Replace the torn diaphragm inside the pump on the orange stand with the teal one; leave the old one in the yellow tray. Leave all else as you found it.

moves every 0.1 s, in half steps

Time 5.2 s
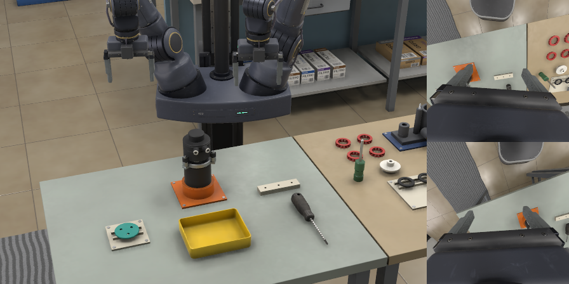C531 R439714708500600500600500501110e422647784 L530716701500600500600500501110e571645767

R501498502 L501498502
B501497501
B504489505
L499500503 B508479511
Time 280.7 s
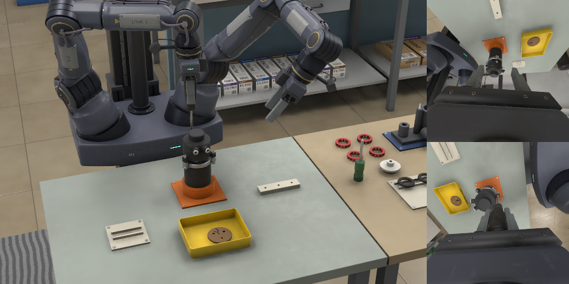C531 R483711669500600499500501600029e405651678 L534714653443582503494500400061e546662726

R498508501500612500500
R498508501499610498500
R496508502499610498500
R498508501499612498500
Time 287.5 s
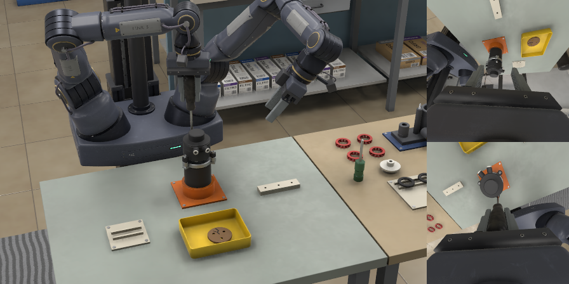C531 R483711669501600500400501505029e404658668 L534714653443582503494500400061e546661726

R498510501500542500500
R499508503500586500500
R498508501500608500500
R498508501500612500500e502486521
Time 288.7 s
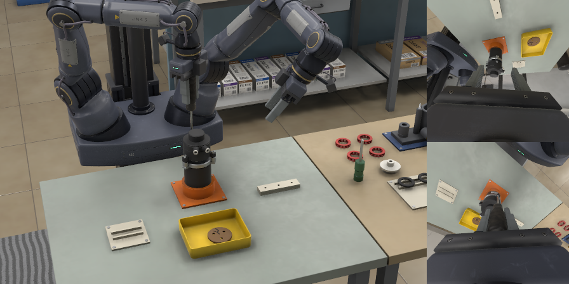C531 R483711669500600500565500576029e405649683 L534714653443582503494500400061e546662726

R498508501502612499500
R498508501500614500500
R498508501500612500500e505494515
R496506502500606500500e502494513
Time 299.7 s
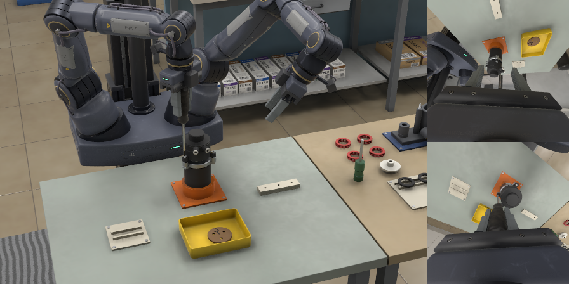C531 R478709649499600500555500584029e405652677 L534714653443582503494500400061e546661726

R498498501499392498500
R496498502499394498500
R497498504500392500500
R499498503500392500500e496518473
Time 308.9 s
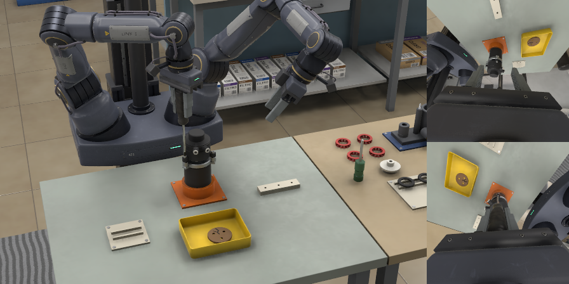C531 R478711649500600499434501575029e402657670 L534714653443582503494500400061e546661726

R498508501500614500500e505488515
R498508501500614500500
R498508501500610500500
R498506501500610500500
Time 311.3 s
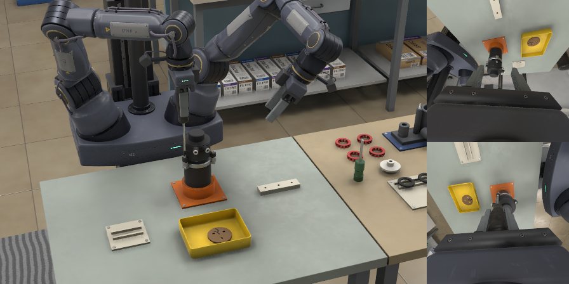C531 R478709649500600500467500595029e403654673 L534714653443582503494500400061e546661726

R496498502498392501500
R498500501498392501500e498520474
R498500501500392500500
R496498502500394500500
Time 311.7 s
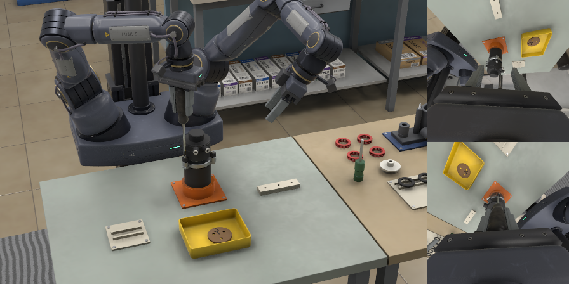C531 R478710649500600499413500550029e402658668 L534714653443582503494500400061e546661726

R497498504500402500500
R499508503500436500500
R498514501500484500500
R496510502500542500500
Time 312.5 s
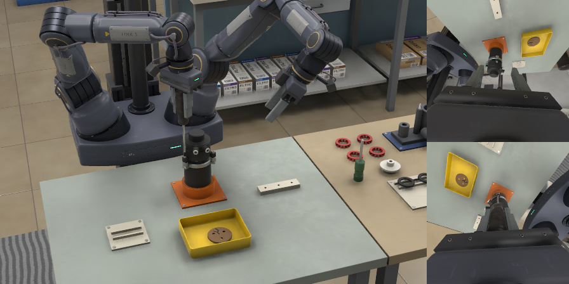C531 R478711649500600500435500576029e402657669 L534714653443582503494500400061e546661726

R498506501500610500500
R498506501500612500500
R496506502500614500500
R496506502500610500500
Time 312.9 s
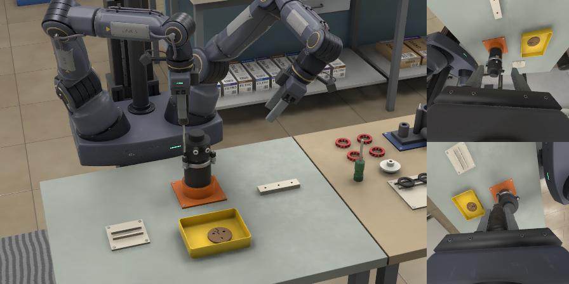C531 R478711649500600500510500599029e404653674 L534714653443582503494500400061e546661726

R496506502500610500500
R498506501500612500500e507492514
R498506501500612500500
R498506501500610500500
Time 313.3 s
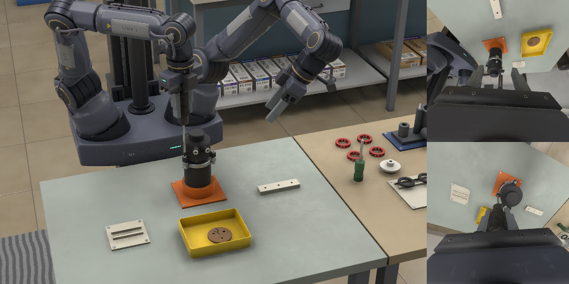C531 R478711649500600500579500561029e405651678 L534714653443582503494500400061e546661726

R496506502500610500500
R496506502500612500500
R496506502500604500500
R498506501500564500500
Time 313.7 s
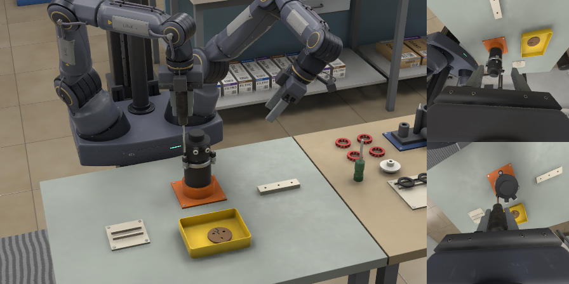C531 R478711649500600500600500491029e407649683 L534714653443582503494500400061e546661726

R496506502500526500500
hold
hold
R498498501
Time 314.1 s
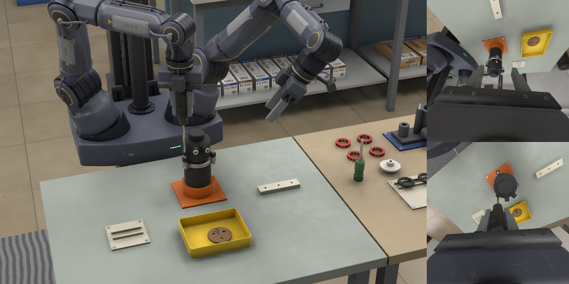C531 R478711649500600500599500486029e407648683 L534714653443582503494500400061e546661726

R498492501500494500500
R496490502500456500500
R496492502500414500500
R496496502500398500500e490512476
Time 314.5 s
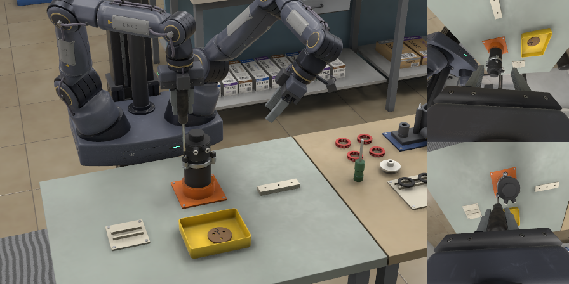C531 R478710649500600500596500528029e407649682 L534714653443582503494500400061e546661726

R498498501500392500500
R498498501500392500500
R499498503500394500500
R497498504499390498500
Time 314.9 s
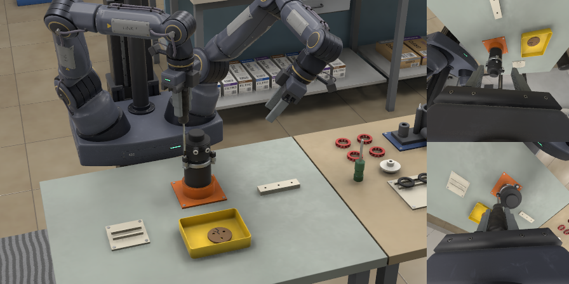C531 R478709649500600500546500589029e405652677 L534714653443582503494500400061e546661726

R496500502500390500500
R496500502500394500500
R498498501500392500500
R498498501500392500500e494518474
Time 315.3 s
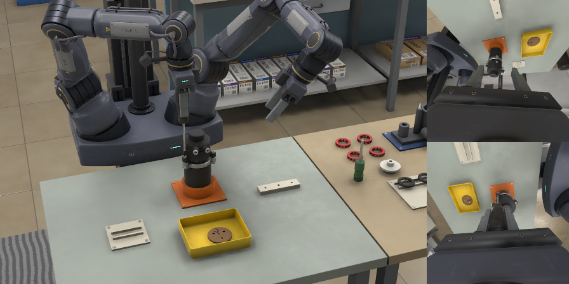C531 R478710649500600500478500597029e403654673 L534714653443582503494500400061e546661726

R498498501500390500500
R496500502500394500500
R497500504499392498500
R496498502499392498500
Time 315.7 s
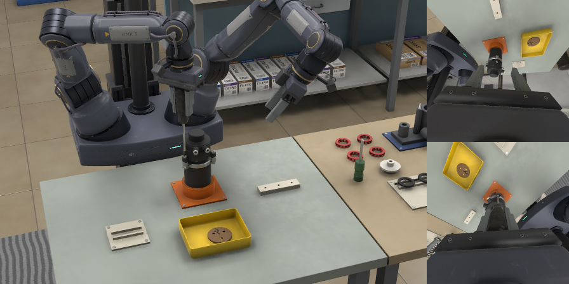C531 R478710649500600500409501541029e402658669 L534714653443582503494500400061e546661726

R496498502498400501500
R498508501500438500500e499518480
R499514503500486500500
R498510501500542500500
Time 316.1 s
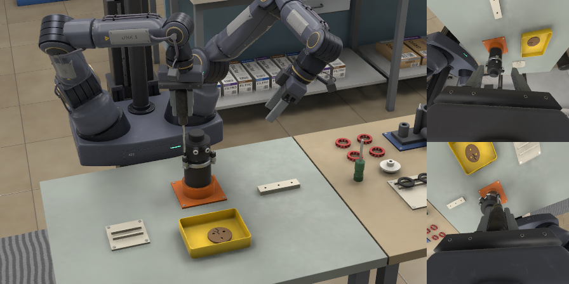C531 R478711649500600499401500510029e401660665 L534714653443582503494500400061e546661726

R498508501500586500500
R498508501500606500500
R498508501500610500500
R498508501500610500500
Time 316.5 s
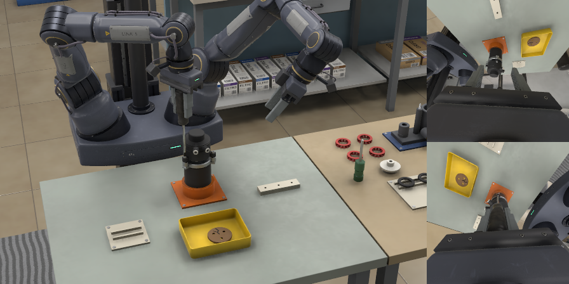C531 R478711649500600500435500576029e402657670 L534714653443582503494500400061e546661726

R496508502500612500500e503490516
R496508502500610500500
R498508501500612500500
R498506501500610500500
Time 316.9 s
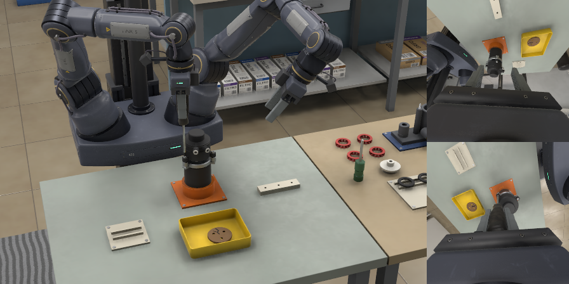C531 R478711649500600500510500600029e404654674 L534714653443582503494500400061e546662726

R498506501500610500500
R496506502500612500500
R496506502500610500500
R496506502500612500500
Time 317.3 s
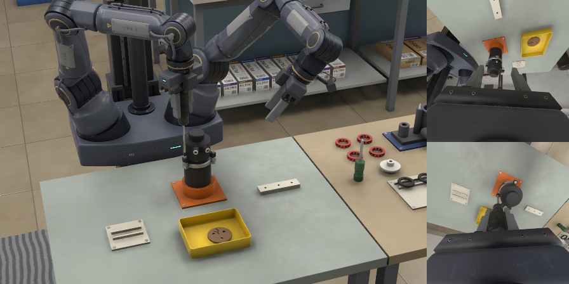C531 R478711649500600500579500561029e405651679 L534714653443582503494500400061e546662726

R496506502500610500500
R498506501500612500500e506494513
R498506501500602500500
R496498502500566500500
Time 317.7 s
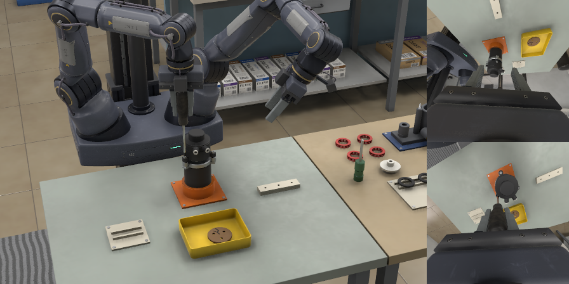C531 R478711649500600500600500498029e407649682 L534714653443582503494500400061e546662726

R496490502500520500500
R496488502500460500500
R496492502500416500500
R498498501499396498500
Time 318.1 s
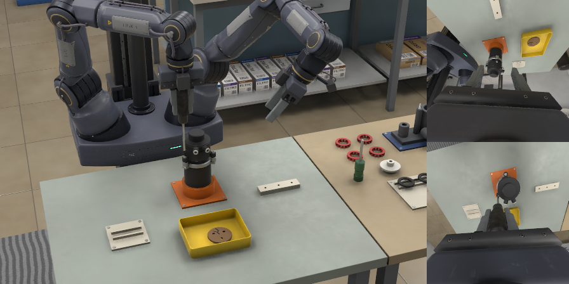C531 R478710649500600500596500528029e406650681 L534714653443582503494500400061e546661726

R498498501499392498500
R496498502500392500500
R496498502500394500500
R499500503500394500500
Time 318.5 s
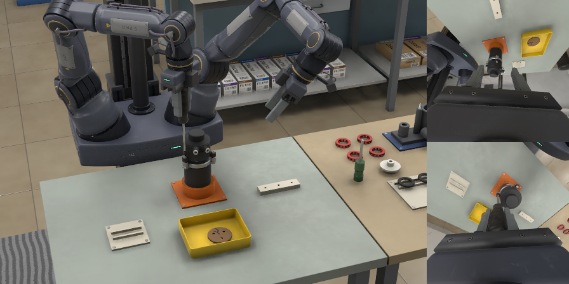C531 R478709649500600500546500589029e405651678 L534714653443582503494500400061e546661726

R498500501498390501500e494516474
R498498501498392501500
R496498502500392500500
R497498504500392500500
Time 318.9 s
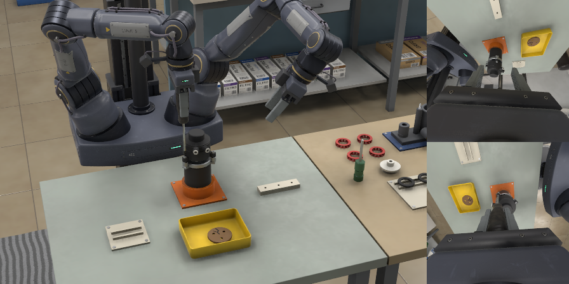C531 R478710649500600500467500594029e403654673 L534714653443582503494500400061e546661726

R496498502500390500500
R498498501500394500500
R498500501500394500500
R498500501500392500500e496522473
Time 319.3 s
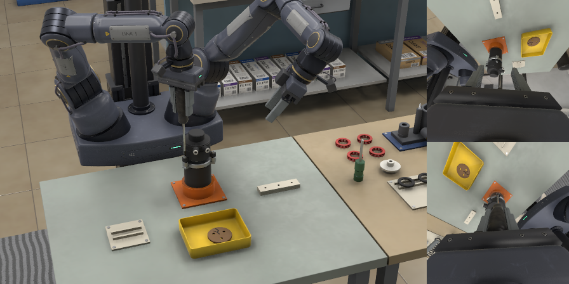C531 R478710649500600500409500542029e402657669 L534714653443582503494500400061e546661726

R496500502500398500500
R496508502500436500500
R497514504499486498500
R499510503499542498500
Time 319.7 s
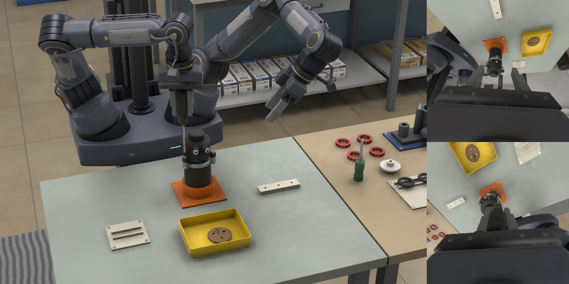C531 R478711649501600499400501506029e401660666 L534714653443582503494500400061e546661726

R498506501500586500500
R498506501500606500500
R498506501500610500500
R498506501500612500500e505490515
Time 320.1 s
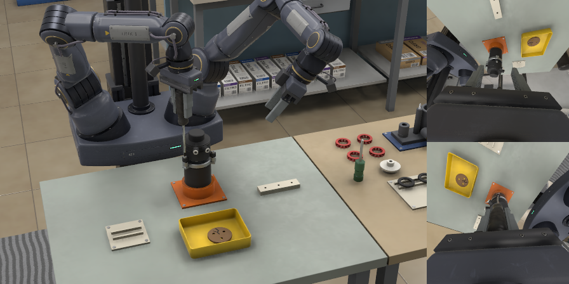C531 R478711649500600499428501569029e402656670 L534714653443582503494500400061e546661726

R498506501500610500500
R498506501502612499500
R498506501500612500500
R498506501500610500500
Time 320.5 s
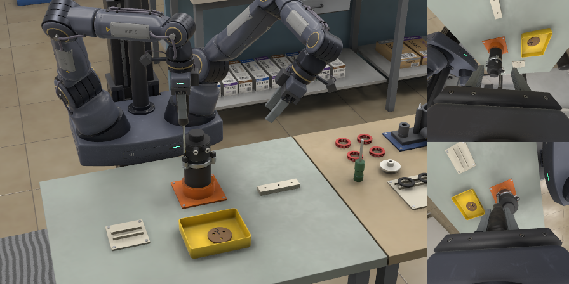C531 R478711649500600500510500599029e404654674 L534714653443582503494500400061e546662726

R496506502500612500500
R496506502500610500500
R496506502500612500500
R498506501500610500500
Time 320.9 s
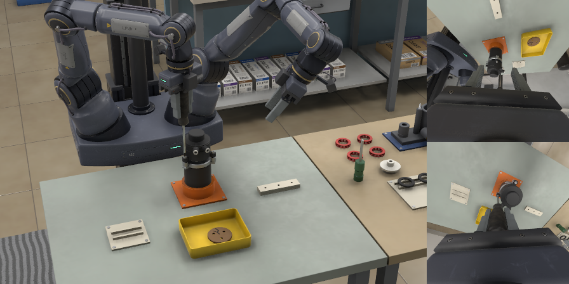C531 R478711649500600500572500569029e405651679 L534714653443582503494500400061e546662726

R498506501500614500500
R498506501500610500500e508494512
R496506502500604500500
R496506502500564500500
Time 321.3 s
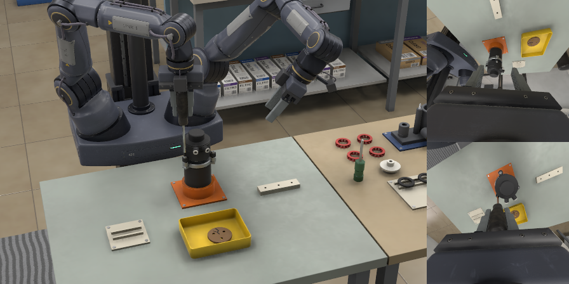C531 R478711649500600500600500497029e407649682 L534714653443582503494500400061e546661726

R496506502500526500500
hold
hold
R496498502
R496490502500494500500
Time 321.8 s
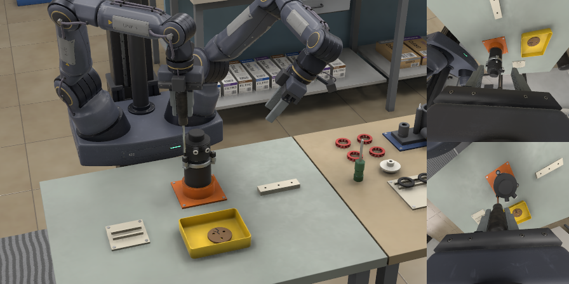C531 R478711649500600500599500486029e407649683 L534714653443582503494500400061e546661726

R496490502500456500500
R496494502500414500500
R498498501500396500500
R498498501500392500500
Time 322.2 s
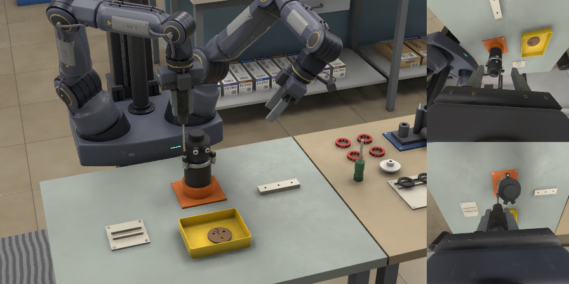C531 R478710649500600500593500537029e406650681 L534714653443582503494500400061e546661726

R498498501500392500500
R496498502500392500500
R496498502500390500500e492514475
R498498501500390500500
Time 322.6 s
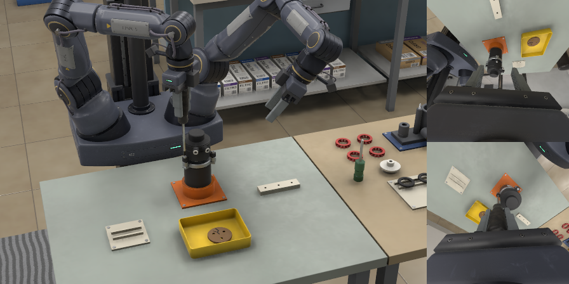C531 R478710649500600500537500593029e404652676 L534714653443582503494500400061e546661726

R498498501500390500500
R497498504499392498500
R497500504499392498500
R498500501500394500500
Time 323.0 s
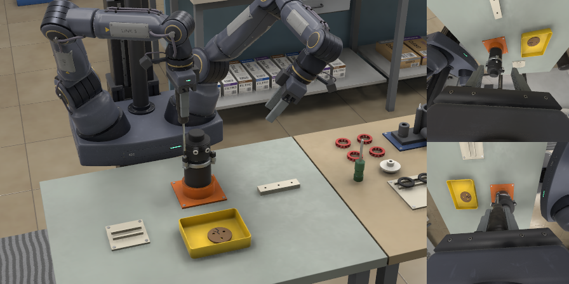C531 R478710649500600500458500591029e403655672 L534714653443582503494500400061e546661726

R498500501500392500500e498522472
R498498501500392500500
R496498502500390500500
R496500502497402499500
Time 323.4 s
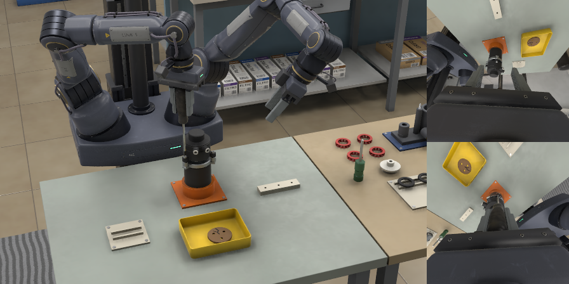C531 R478710649500600500409500541029e402659667 L534714653443582503494500400061e546661726

R497508504499438498500
R497514504500484500500
R498510501500540500500
R498508501500586500500
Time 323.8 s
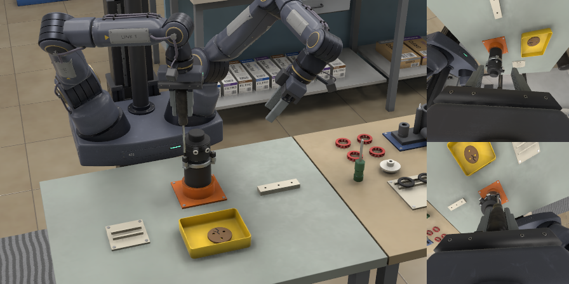C531 R478711649500600499402501517029e401659667 L534713653443582503494500400061e546661726

R498508501500606500500
R498508501500610500500e505490515
R498506501502612499500e504490513
R498506501502610499500
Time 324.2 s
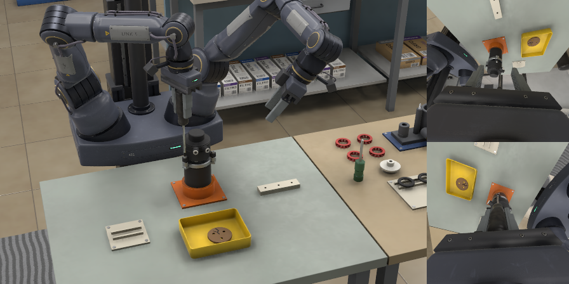C531 R478711649500600500443500582029e402656671 L534714653443582503494500400061e546662726

R498506501500610500500
R498506501500610500500
R498506501500612500500
R496506502500612500500
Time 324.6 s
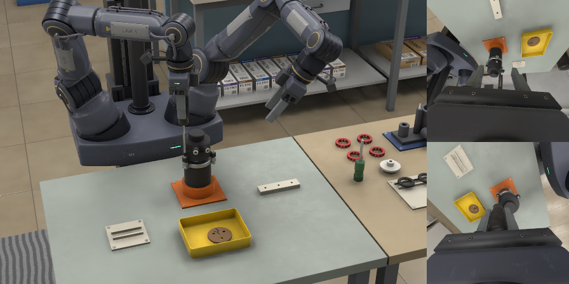C531 R478711649500600500520500598029e404653675 L534714653443582503494500400061e546661726

R496506502500612500500
R496506502500614500500
R498506501500610500500e508494512
R498506501500610500500
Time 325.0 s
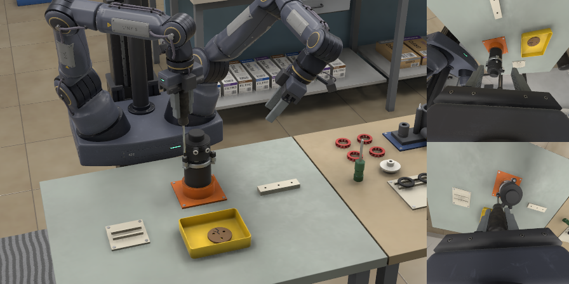C531 R478711649500600500579500561029e406650680 L534714653443582503494500400061e546661726

R498506501502612499500
R496504502500606500500
R496498502500566500500
R496490502500518500500
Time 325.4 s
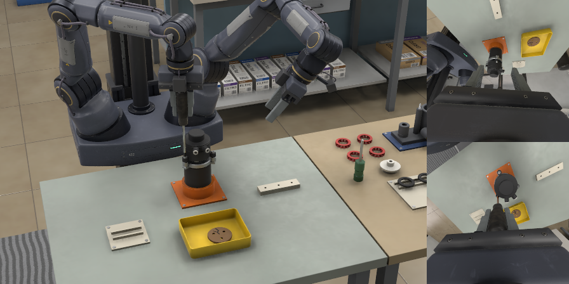C531 R478711649500600500600500491029e407649683 L534714653443582503494500400061e546662726

R496488502500462500500
R497490504500418500500
R498496501500398500500
R498498501500392500500
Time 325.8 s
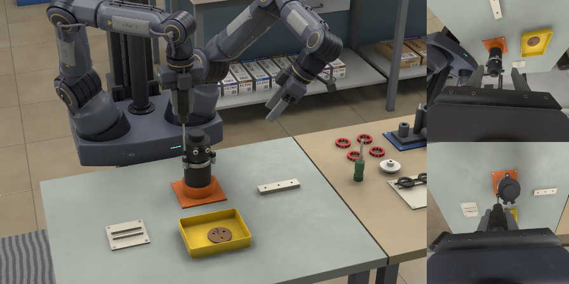C531 R478710649500600500593500537029e406650681 L534714653443582503494500400061e546661726

R496500502500390500500
R496500502500392500500
R498498501500392500500e491516473
R498498501499392498500
